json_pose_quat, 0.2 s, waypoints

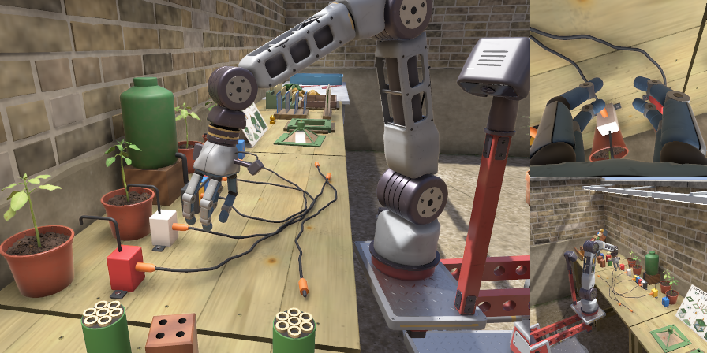R 795 202 92, 21 10 -97, 37 91 18, 42, tips 18 -29 146, 18 29 146, -18 29 147, -18 -29 146. Base. Camera 686 881 409, 0 -95 -33, -100 1 -1
{"arm": {"position": [0.795, 0.202, 0.092], "rotation": [0.094, 0.200, 0.973, 0.072], "gripper": 0.042, "thumb": [0.018, -0.029, 0.146], "index": [0.018, 0.029, 0.146], "middle": [-0.018, 0.029, 0.147], "ring": [-0.018, -0.029, 0.146]}, "base": [0.000, 0.000, 0.000]}

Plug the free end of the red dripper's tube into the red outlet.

{"arm": {"position": [0.765, 0.159, 0.098], "rotation": [0.133, 0.266, 0.950, 0.094], "gripper": 0.043, "thumb": [0.018, -0.030, 0.146], "index": [0.018, 0.029, 0.147]}}
